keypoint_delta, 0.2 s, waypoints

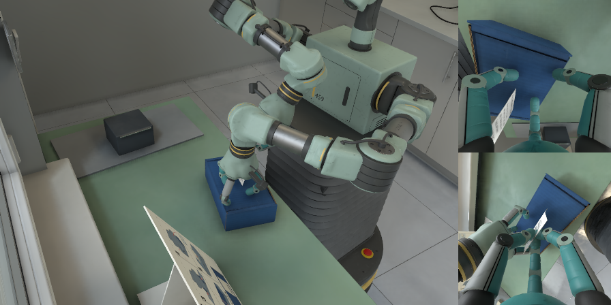R 85 664 852, -50 85 -16, 81 52 28, 0, tips 0 -6 147, 6 5 145, -6 5 146. L 42 762 776, -7 99 8, -44 4 -90, 61, tips 0 40 139, 32 -19 140, -33 -19 139. Base. Camera 839, 2 63 78, 100 -4 0

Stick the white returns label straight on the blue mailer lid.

R503495497494497505501502506t500514493i487491491m515490490 L503473475515498488518504476t500497499i500500500m500499500 B500500500
